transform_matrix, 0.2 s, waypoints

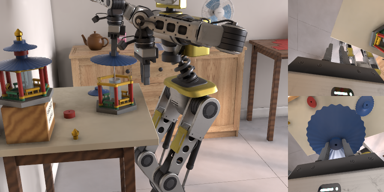R 305 -25 1052, 6 -5 -100, -43 -90 2, 39. L 321 310 1013, 0 0 -100, -17 -98 0, 22. Base. Camera 825 1357 1358, -41 -85 -33, -90 44 -2
right matrix: 0.901 -0.428 0.064 0.305 -0.426 -0.903 -0.049 -0.025 0.079 0.017 -0.997 1.052; gripper: 0.039
left matrix: 0.985 -0.175 0.000 0.321 -0.175 -0.985 0.003 0.310 -0.001 -0.003 -1.000 1.013; gripper: 0.022
base: 0.000 0.000 0.000

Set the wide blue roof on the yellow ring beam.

right matrix: 0.902 -0.428 0.060 0.305 -0.426 -0.904 -0.043 -0.024 0.072 0.013 -0.997 1.047; gripper: 0.029
left matrix: 0.985 -0.175 0.000 0.320 -0.175 -0.985 0.003 0.310 0.000 -0.003 -1.000 1.014
